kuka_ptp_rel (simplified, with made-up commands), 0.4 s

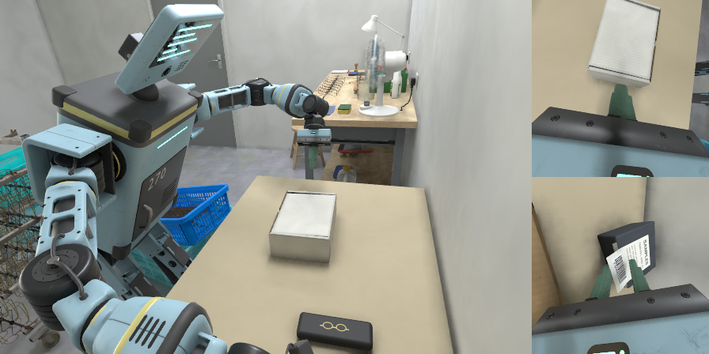R joints 100 58 -79 51 98 -48 -115, 683 -568 914, 62 9 -78, 77 17 62, 31. L joints 116 56 -94 96 121 -64 -59, 526 213 978, 1 -61 -79, -100 0 -1, 0. Torso joints 423. Base. Camera 663 -791 1452, -26 86 -45, 97 25 -8

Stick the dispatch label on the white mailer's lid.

R: PTP_REL {A1 0.42, A2 0.94, A3 -0.48, A4 1.55, A5 -0.29, A6 -0.18, A7 1.08}
R: GRIP(10.3)
L: PTP_REL {A1 0.04, A2 0.11, A3 0.01, A4 0.16, A5 -0.02, A6 0.02, A7 0.05}
